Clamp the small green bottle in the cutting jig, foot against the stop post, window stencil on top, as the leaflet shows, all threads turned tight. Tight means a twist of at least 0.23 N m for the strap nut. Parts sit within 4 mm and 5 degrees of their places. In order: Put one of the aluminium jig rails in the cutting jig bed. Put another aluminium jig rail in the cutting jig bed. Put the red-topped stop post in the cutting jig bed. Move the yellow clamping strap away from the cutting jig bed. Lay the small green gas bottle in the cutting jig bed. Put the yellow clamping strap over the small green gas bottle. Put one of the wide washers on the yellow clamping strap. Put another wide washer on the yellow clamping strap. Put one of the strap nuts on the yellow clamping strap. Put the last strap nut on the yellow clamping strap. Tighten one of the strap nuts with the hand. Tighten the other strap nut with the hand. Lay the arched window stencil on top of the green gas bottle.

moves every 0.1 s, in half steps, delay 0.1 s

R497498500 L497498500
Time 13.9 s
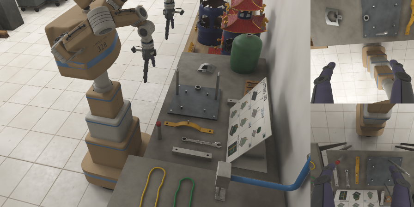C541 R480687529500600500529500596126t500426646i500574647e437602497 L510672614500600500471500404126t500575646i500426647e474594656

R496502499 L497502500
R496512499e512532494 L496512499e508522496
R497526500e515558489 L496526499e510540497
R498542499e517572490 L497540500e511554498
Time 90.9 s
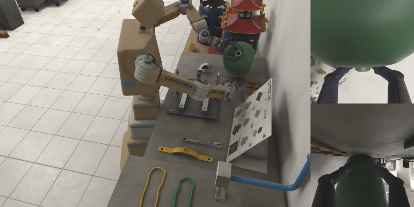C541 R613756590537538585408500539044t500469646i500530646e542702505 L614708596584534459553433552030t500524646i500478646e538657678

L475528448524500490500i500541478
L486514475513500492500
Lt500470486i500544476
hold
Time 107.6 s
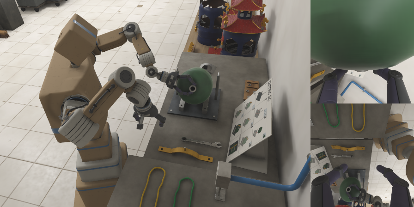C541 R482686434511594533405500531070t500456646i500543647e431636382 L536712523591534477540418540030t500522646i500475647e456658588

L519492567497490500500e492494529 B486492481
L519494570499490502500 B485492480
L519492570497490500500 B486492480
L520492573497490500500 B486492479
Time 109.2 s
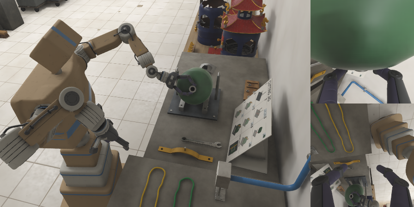C541 R451686408516594531412500547070t500456646i500543647e392636366 L536712523591534477541418540030t500522646i500475647e449657584

L493492531497496500500 B502496494
L489492544497494500500 B503494491
L485492553497494500500 B505492488
L482492563497492500500e481490541 B506490485
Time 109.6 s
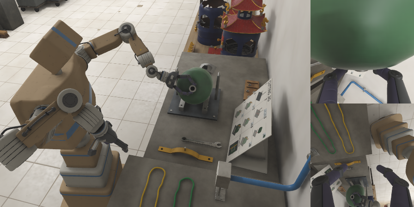C541 R450686405517594530412500548070t500456646i500543647e390636364 L536712524591534477541418540030t500522646i500475647e450657585

L481492572496492502500e478490546 B506489482
L478494577496490502500e473492552 B506487480
L475492585497490500500 B507486479
L476494586497490500500 B507486478
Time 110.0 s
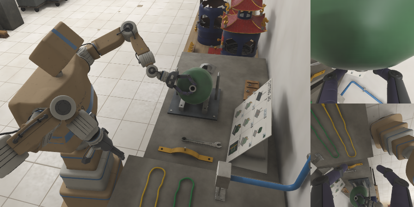C541 R448686397518594529415500553070t500456646i500543647e386636359 L536712524591534477541418541030t500522646i500475647e452655586

L476492586497490500500 B507486478
L474492589497488500500 B507485477
L475492588497488500500 B507485478
L476494579496490502500e458502556 B507486479
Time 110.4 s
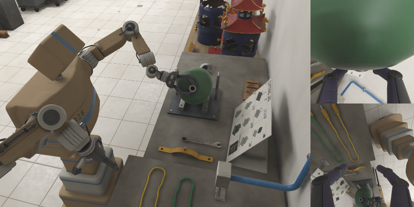C541 R444686386520594528419500558070t500456646i500543647e379636352 L536712524591534477541418540030t500522646i500475647e454656588

L478492577497492500500 B507487480
L481492569497492500500 B506489482
L484490562497492500500 B505490484
L486490554 B504491486
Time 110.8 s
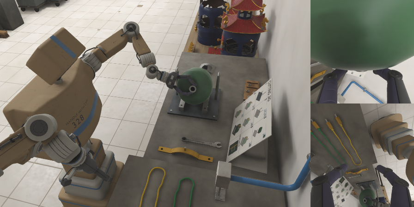C541 R440686376522594527422500563070t500456646i500543647e374636346 L536712523591534477541418540030t500522646i500475647e454658589

L488492541497494500500 B503493490
L494490530 B502496493
L496492519 B502498496
hold
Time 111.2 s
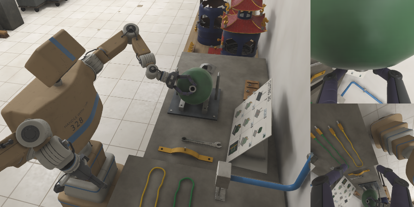C541 R437686371523594526424500565070t500456646i500543647e370636343 L536712523591534477541418540030t500521646i500475647e453661590

hold
hold
hold
L497498500500500500500e502510501
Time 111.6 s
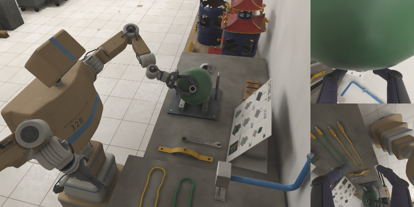C541 R437686371523594526424500565070t500456646i500543647e370636343 L536712523591534477541418540030t500521646i500475647e453661590

Le499528509
Le494542515
Le490548518
Le495544514
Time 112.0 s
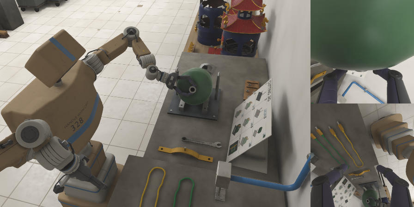C541 R437686371523594526424500565070t500456646i500543647e370636343 L536713523591534477541417539030t500521646i500475647e453666591

Le493538510
Le494536508
Le494538508
Le495534504
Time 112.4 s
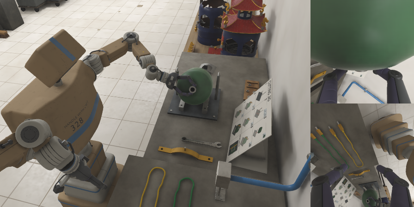C541 R437686371523594526424500565070t500456646i500543647e370636343 L536713523591534477541417538030t500521646i500475647e451675594

Le495532504
Le495534504
Le496532499
Le497530498
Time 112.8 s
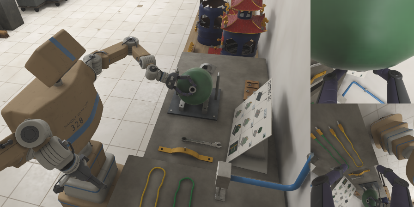C541 R437686371523594526424500565070t500456646i500543647e370636343 L536713523591534477541417539030t500521646i500475647e450682594

Le496536499
Le495536497
Le496538495
Le496540495
